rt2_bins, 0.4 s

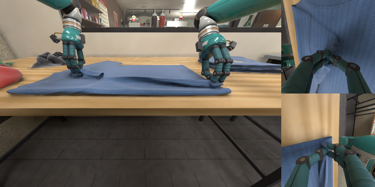R 473 -242 839, -67 -1 -74, -74 -1 67, 0, tips 0 -9 145, 12 4 146, -12 4 146. L 577 263 840, -37 -1 -93, 93 1 -37, 0, tips 0 9 145, 12 -2 147, -12 -3 146. Base. Head 0 30. Camera 188 0 947, 87 0 -50, 0 -100 0

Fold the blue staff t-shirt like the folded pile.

0 128 128 128 128 128 128 255 128 116 136 128 139 134 128 140 135 128 128 127 128 129 128 255 128 140 137 128 116 135 128 116 134 128 128 128 128 128
